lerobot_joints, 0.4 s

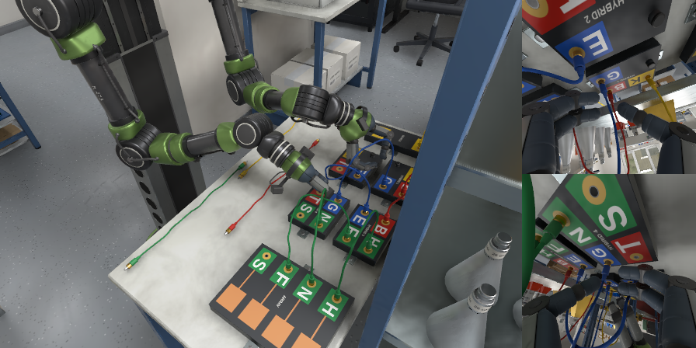R joints -21 3 110 156 51 65, 612 -22 63, 50 42 -76, -83 49 -27, 21, tips 0 -19 130, 12 20 132, -12 18 130. L joints -21 14 99 126 72 93, 681 113 83, 65 -3 -76, 39 87 29, 21, tips 0 19 130, 12 -20 131, -12 -18 131. Torso joints 626. Base. Camera 878 -567 689, -48 55 -69, 79 61 -7
{"right_j1.pos": -21.2, "right_j2.pos": 2.9, "right_j3.pos": 110.1, "right_j4.pos": 155.5, "right_j5.pos": 51.2, "right_j6.pos": 65.1, "right_grip.pos": 17, "right_thumb_x.pos": 0.0, "right_thumb_y.pos": -18.9, "right_thumb_z.pos": 129.7, "right_index_x.pos": 11.5, "right_index_y.pos": 20.2, "right_index_z.pos": 131.7, "right_middle_x.pos": -11.5, "right_middle_y.pos": 18.2, "right_middle_z.pos": 130.5, "left_j1.pos": -20.9, "left_j2.pos": 14.1, "left_j3.pos": 99.1, "left_j4.pos": 126.1, "left_j5.pos": 72.1, "left_j6.pos": 93.0, "left_grip.pos": 17, "left_thumb_x.pos": 0.0, "left_thumb_y.pos": 19.2, "left_thumb_z.pos": 129.6, "left_index_x.pos": 11.5, "left_index_y.pos": -20.1, "left_index_z.pos": 131.4, "left_middle_x.pos": -11.5, "left_middle_y.pos": -17.9, "left_middle_z.pos": 130.6, "t1.pos": 626.0, "forward.pos": 0.0, "left.pos": 0.0, "turn_left.pos": 0.0}

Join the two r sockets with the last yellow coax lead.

{"right_j1.pos": -25.3, "right_j2.pos": 5.1, "right_j3.pos": 120.6, "right_j4.pos": 153.7, "right_j5.pos": 71.0, "right_j6.pos": 46.6, "right_grip.pos": 16, "right_thumb_x.pos": 0.0, "right_thumb_y.pos": -18.8, "right_thumb_z.pos": 129.8, "right_index_x.pos": 11.5, "right_index_y.pos": 18.1, "right_index_z.pos": 131.0, "right_middle_x.pos": -11.5, "right_middle_y.pos": 18.5, "right_middle_z.pos": 130.3, "left_j1.pos": -22.4, "left_j2.pos": 18.2, "left_j3.pos": 110.1, "left_j4.pos": 125.8, "left_j5.pos": 91.0, "left_j6.pos": 63.2, "left_grip.pos": 16, "left_thumb_x.pos": 0.0, "left_thumb_y.pos": 19.2, "left_thumb_z.pos": 129.7, "left_index_x.pos": 11.5, "left_index_y.pos": -18.9, "left_index_z.pos": 130.9, "left_middle_x.pos": -11.5, "left_middle_y.pos": -17.6, "left_middle_z.pos": 130.5, "t1.pos": 626.1, "forward.pos": 0.1, "left.pos": 0.1, "turn_left.pos": 0.0}
